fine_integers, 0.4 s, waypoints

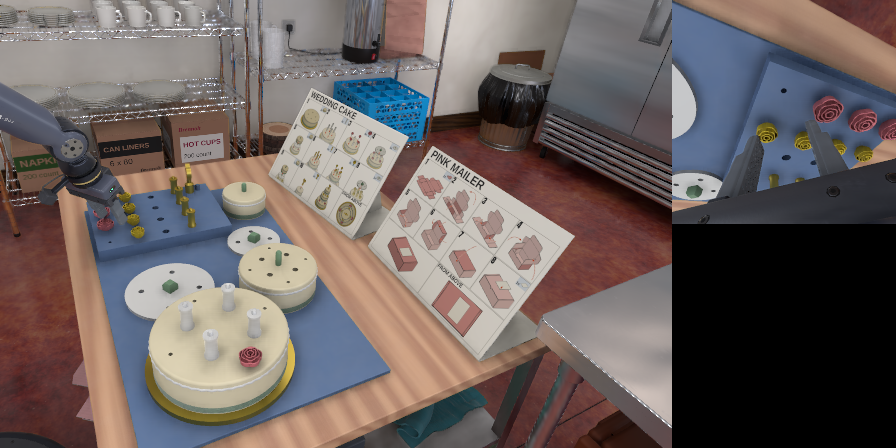R 461 221 881, 27 22 -94, -64 77 -1, 46. Base. Camera 410 -829 1502, 44 72 -53, 88 -47 9
46093,22107,88071,-9500,26334,1632,4556,0,0,0

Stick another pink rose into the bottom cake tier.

44500,27829,84311,-10296,26096,1876,4556,-6,3,-3
